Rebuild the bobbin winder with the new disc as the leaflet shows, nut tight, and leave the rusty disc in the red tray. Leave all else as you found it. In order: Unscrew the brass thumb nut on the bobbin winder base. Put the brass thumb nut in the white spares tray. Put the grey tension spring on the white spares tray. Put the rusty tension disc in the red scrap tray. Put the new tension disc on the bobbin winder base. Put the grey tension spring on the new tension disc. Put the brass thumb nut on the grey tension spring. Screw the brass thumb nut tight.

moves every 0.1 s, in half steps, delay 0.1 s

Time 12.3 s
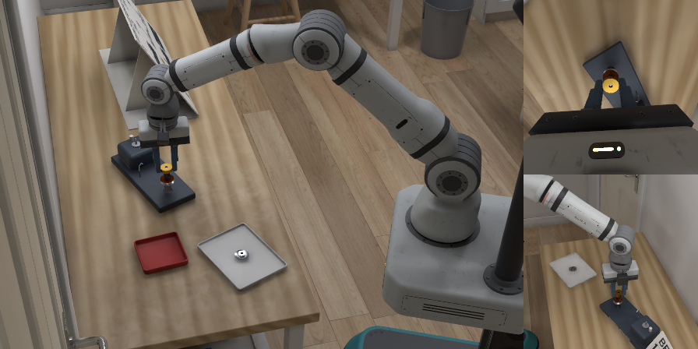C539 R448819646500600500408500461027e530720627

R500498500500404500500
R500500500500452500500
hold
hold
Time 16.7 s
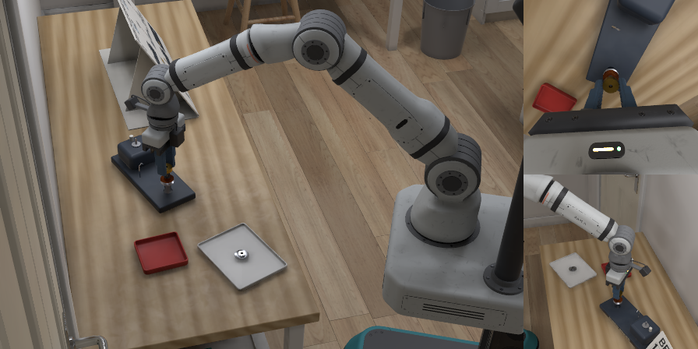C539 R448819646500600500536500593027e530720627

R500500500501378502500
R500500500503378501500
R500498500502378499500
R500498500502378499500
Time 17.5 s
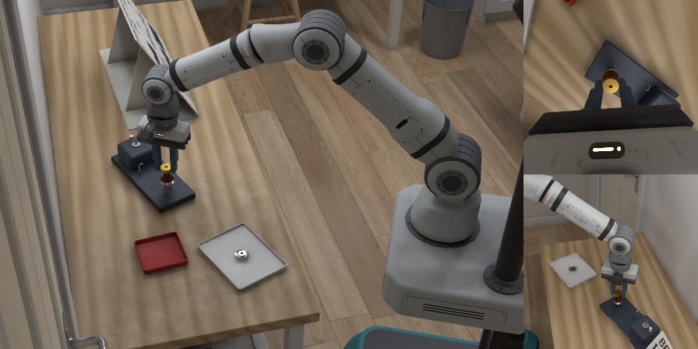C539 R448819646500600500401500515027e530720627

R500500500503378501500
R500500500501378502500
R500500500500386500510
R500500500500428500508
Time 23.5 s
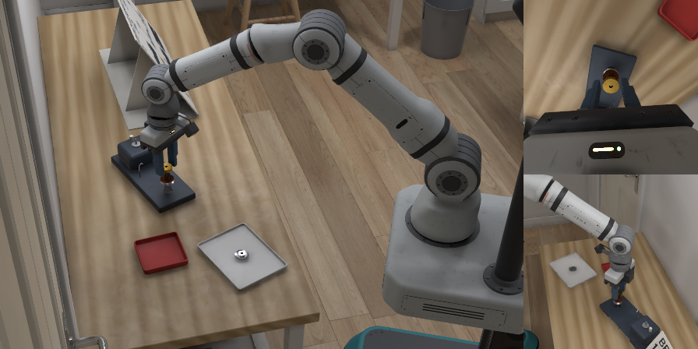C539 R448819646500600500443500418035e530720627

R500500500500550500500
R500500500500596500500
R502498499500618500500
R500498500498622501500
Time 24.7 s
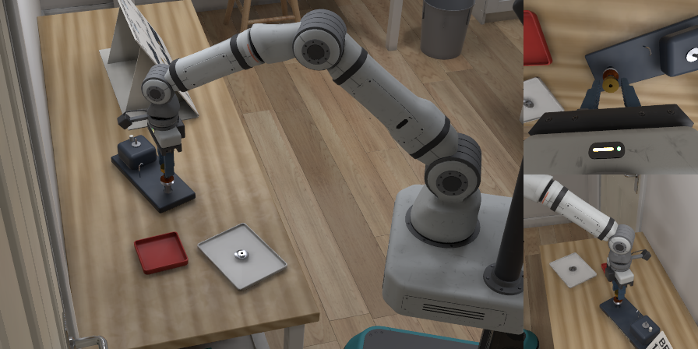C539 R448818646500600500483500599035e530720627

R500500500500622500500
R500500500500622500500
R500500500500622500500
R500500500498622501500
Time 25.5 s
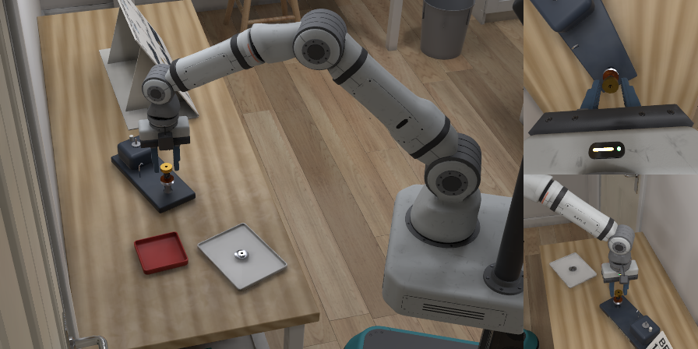C539 R448818646500600500600500506035e530720627

R500500500500572500500
R500500500
hold
R500500500500500500500
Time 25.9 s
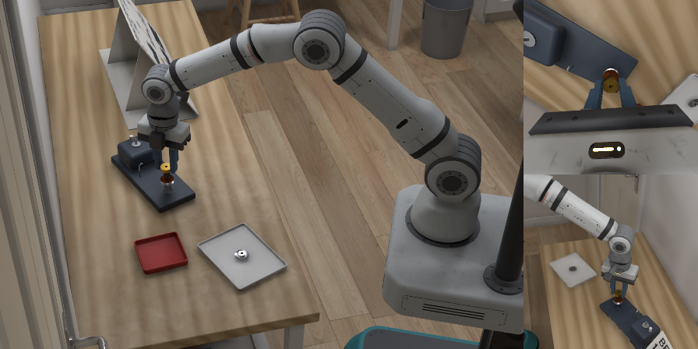C539 R448818646500600500593500464027e530720627

hold
R500500500500492500500
R500500500500450500490
R500500500500406500500
R500500500500384500500
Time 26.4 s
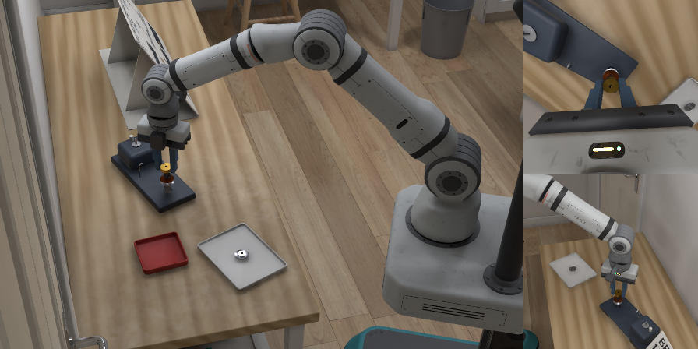C539 R448818646500600500597500478027e530720627

R500500500500378500500
R502500499500378500500
R502500499500378500500
R502500499500378500500
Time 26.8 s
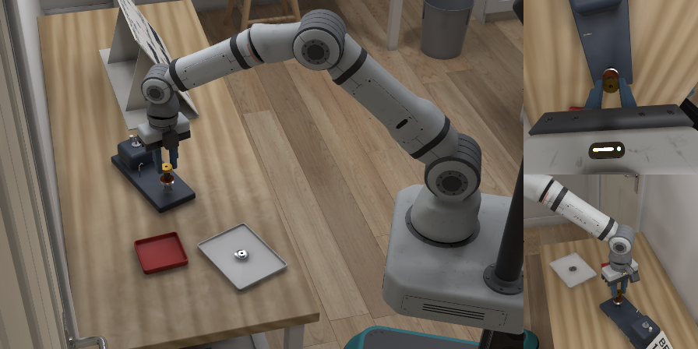C539 R448818646500600500580500560026e530720627

R502500499501378502500
R502500499501378502500
R502500499502378499500
R502500499502378499500
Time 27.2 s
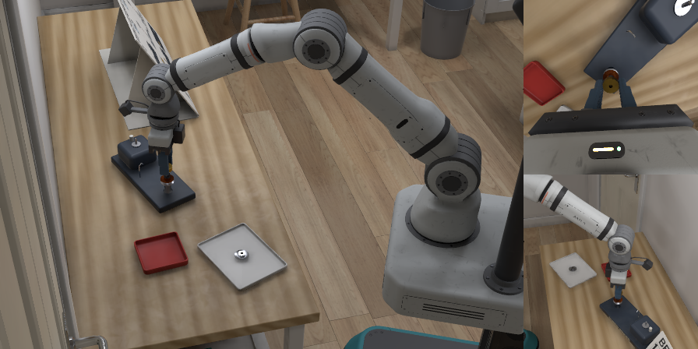C539 R448818646500600500492500600026e530720627

R502500499502378499500
R502500499502378499500
R501500502503378501500
R501500502501378502500
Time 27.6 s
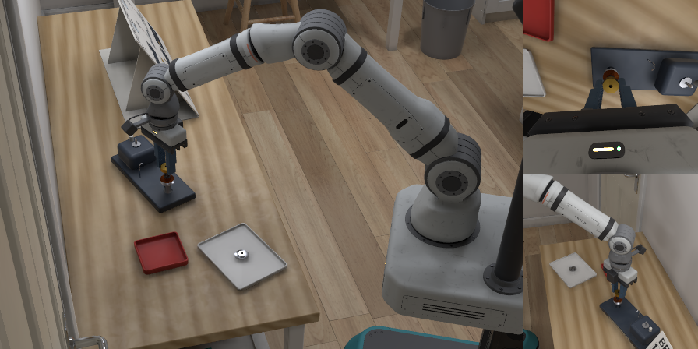C539 R448818646500600500424500565026e530720627

R501500502500378500500
R501500502500378500500
R501500502501378502500
R500500500501378502500
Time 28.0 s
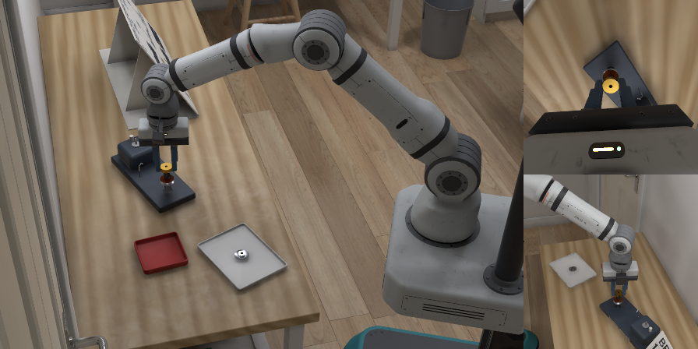C539 R448818645500600500404500471026e530720627

R500500500501386502500
R500500500500426500500
hold
hold
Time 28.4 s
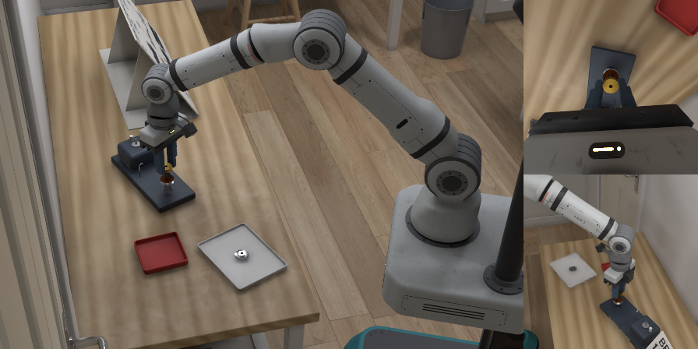C539 R448818646500600500442500419026e530720627

hold
R500500500500500500510
R500500500501500502509
hold
R500500500500500500500
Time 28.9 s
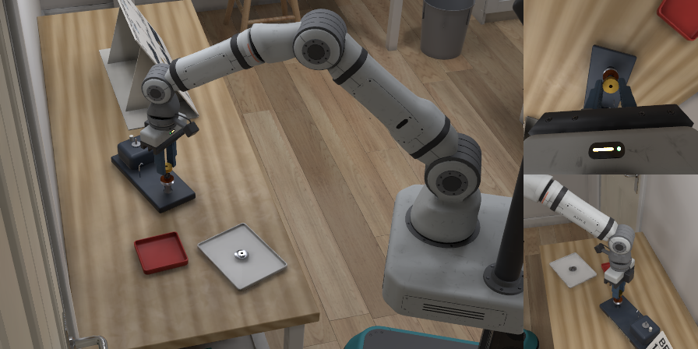C539 R448818646500600500442500418031e530720627

hold
hold
R500498500500526500500
R500498500500574500500
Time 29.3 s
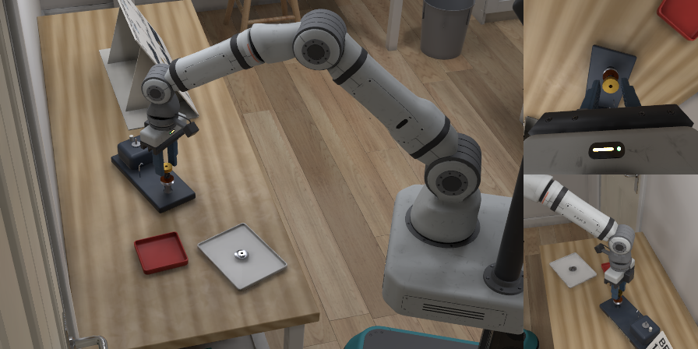C539 R448818646500600500437500423035e530720627

R500500500500608500500
R502500499500620500500
R502500499500622500500
R500500500498622501500
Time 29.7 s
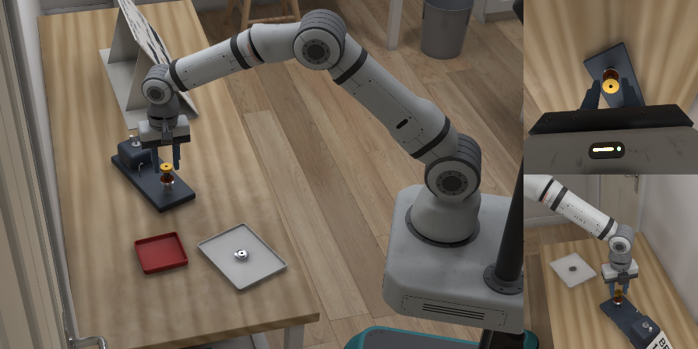C539 R448818645500600501401500484035e530720627

R500500500498622501500
R501500502499622498500
R500498500499622498500
R500500500500622500500
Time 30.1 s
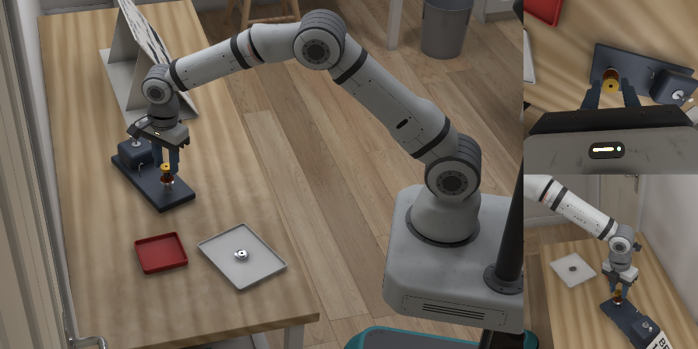C539 R448818646501600500433500575035e530720627

R500498500500622500500
R502498499498622501500
R500500500498622501500
R500500500500622500500
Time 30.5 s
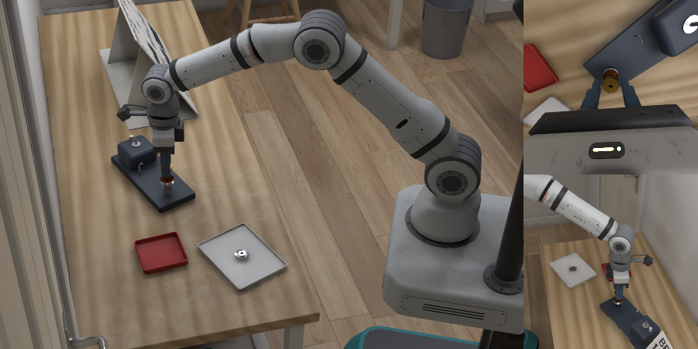C539 R448818646500600500517500599035e530720627

R500500500500622500500
R500500500500622500500
R502498499498622501500
R500500500498622501500
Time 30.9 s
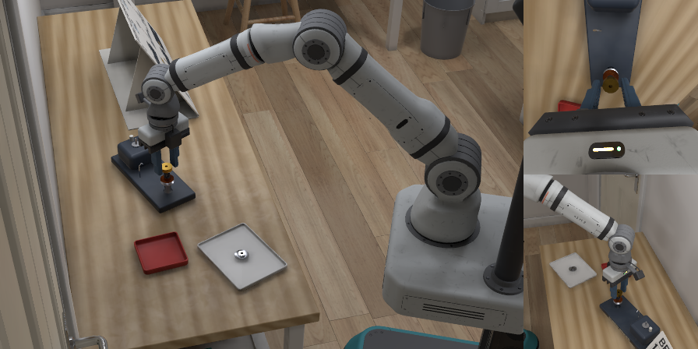C539 R448818646500600500587500549035e530720627

R500500500498622501500
R500500500499622498500
R502498499499596498484
R500500500500548500500
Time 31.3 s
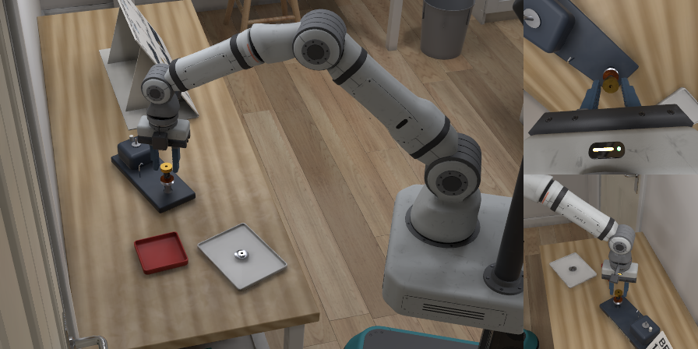C539 R448818646501600500597499475035e530720627

hold
hold
hold
hold
R500500500500472500490
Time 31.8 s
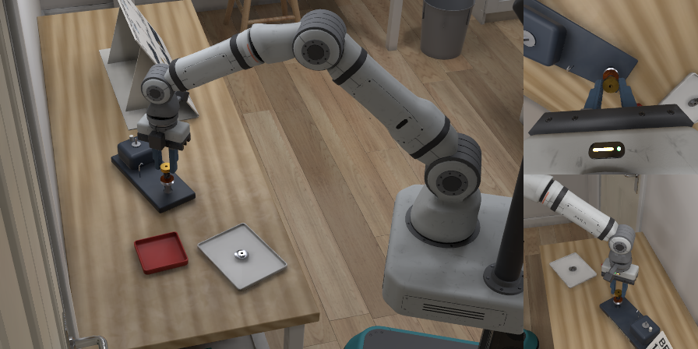C539 R448818646500600500593500464027e530720627

R500500500500426500500
R500500500501392502500
R500500500501380502500
R500500500500378500500
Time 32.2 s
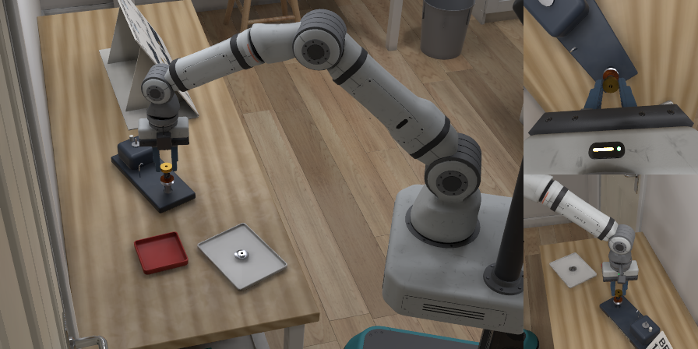C539 R448818646500600500595500531027e530720627

R500500500500378500500
R500500500501378502500
R500500500501378502500
R500500500500378500500
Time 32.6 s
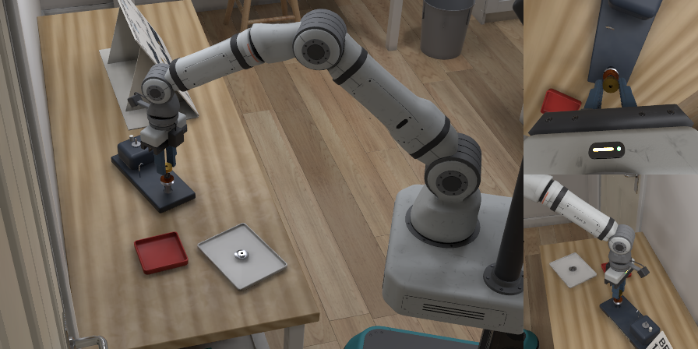C539 R448818646500600500546500589027e530720627

R500500500502378499500
R500498500503378501500
R500498500501378502500
R500498500500378500500
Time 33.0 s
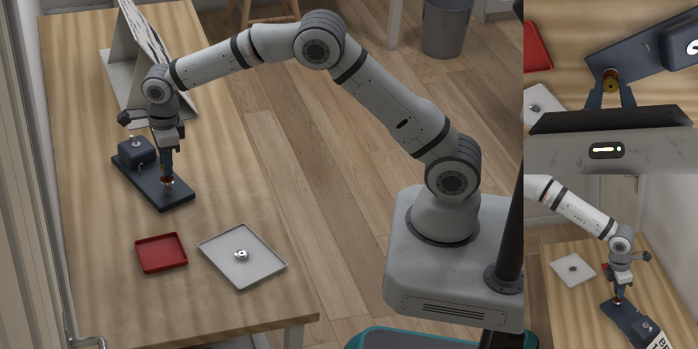C539 R448818646500600500460500592027e530720627

R500498500502378499500
R500500500503378501500
R500500500501378502500
R500498500501378502500
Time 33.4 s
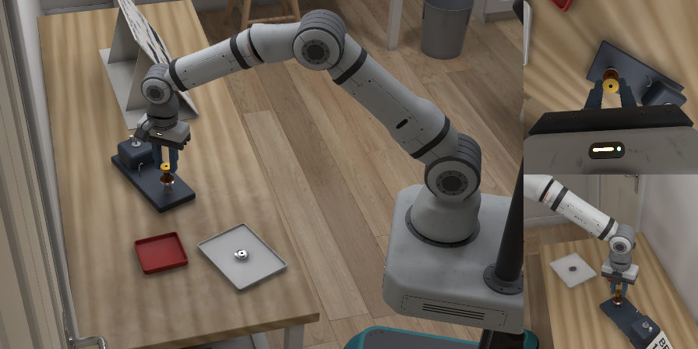C539 R448818646500600500401500515027e530720627

R500498500500378500500
R502500499500378500500
R502500499500378500500
R500496500501404502500
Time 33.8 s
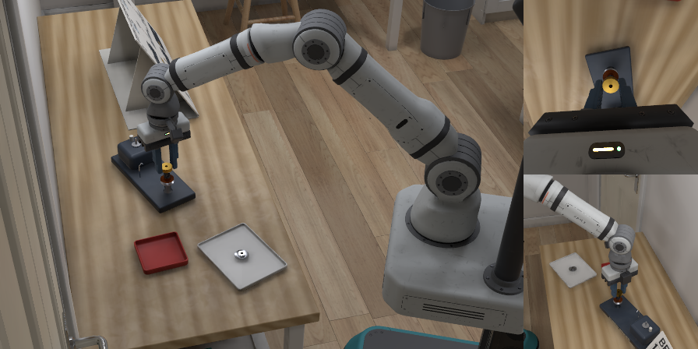C539 R448818646500600500426500432027e530720627

R500494500500452500500
hold
hold
R500498500
hold
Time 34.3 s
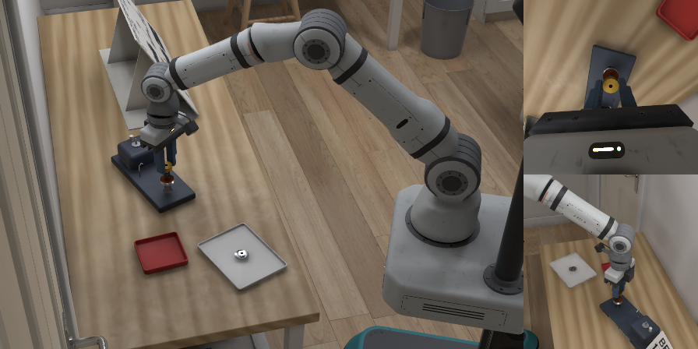C539 R448818646500600500442500418027e530720627

hold
hold
R500478500
R503458497500504500500
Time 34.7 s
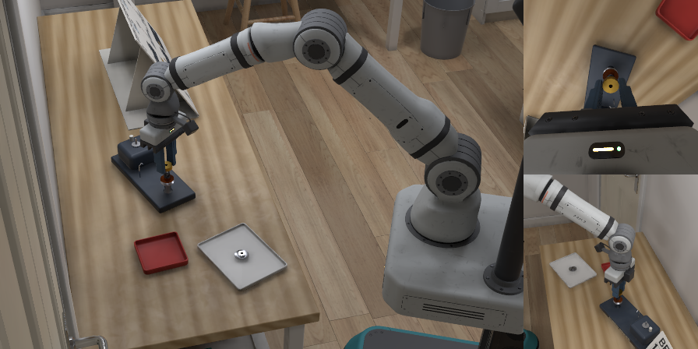C539 R448817646500600500442500418027e530720627

R511460486500524500500
R520480471500548500500
R527498459500568500500
R536508453500580500500
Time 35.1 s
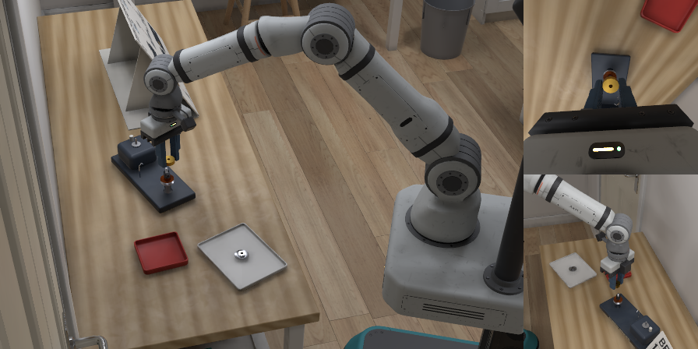C539 R450811641500600500424500435027e534716625

R539512450500586500500
R536514449499588498500
R535514447499588498500
R536514449499586498500
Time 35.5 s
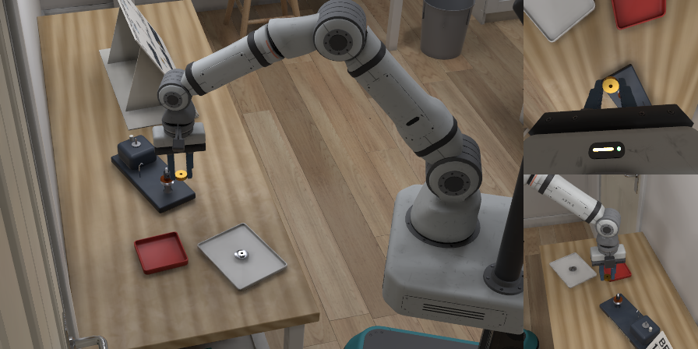C539 R459814629500600500400500500027e540710619

R536512449500586500500
R536514449500586500500
R536514449498586501500
R536514449498586501500
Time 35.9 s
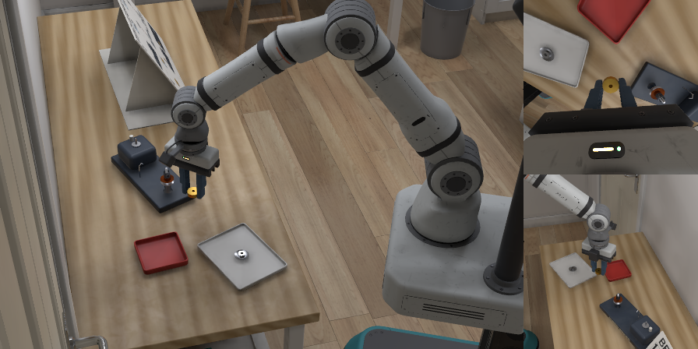C539 R467817618500600501419500559027e544706614

R538518448499584498500
R539526445499582498500
R542540442500574500500
R542548442498564501500
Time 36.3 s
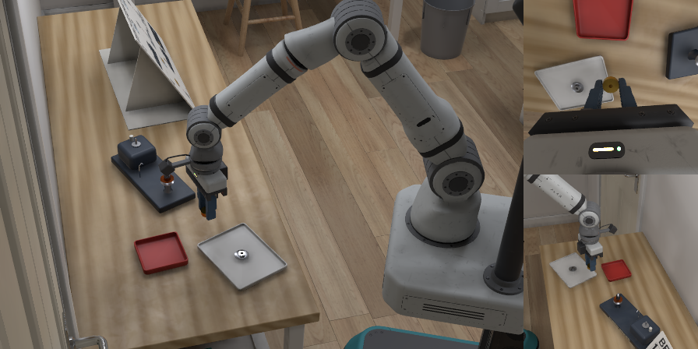C539 R474822608500600501460500592027e546704610

R533544452498548501500
R523534468499532498500
R512518483499516498500
R504506494
